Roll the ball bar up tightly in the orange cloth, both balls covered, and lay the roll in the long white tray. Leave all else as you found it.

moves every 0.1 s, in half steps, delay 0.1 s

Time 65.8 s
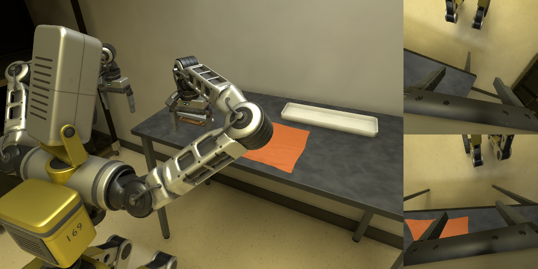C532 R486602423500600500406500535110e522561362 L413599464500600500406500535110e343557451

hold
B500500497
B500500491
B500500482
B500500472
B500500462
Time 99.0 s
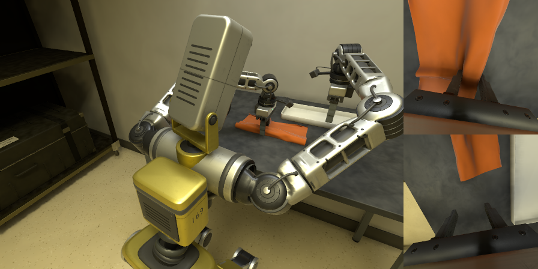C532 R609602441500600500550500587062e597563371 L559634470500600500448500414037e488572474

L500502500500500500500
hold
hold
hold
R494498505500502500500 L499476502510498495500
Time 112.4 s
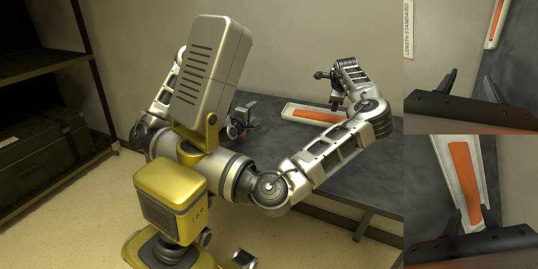C532 R630607475527585546543447573044e598570380 L549610477560500580500600500062e485550456

hold
hold
hold
hold
hold
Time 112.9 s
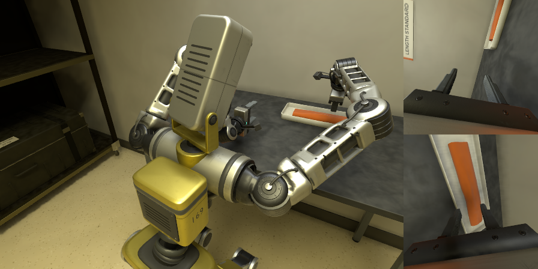C532 R630608475527585546543447573044e598570380 L549610477560500580500600500062e485550456

hold
hold
hold
hold
hold
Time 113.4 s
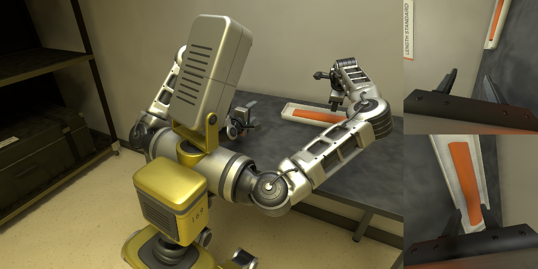C532 R630608475527585546543447573044e598570380 L549610477560500580500600500062e485550456

done
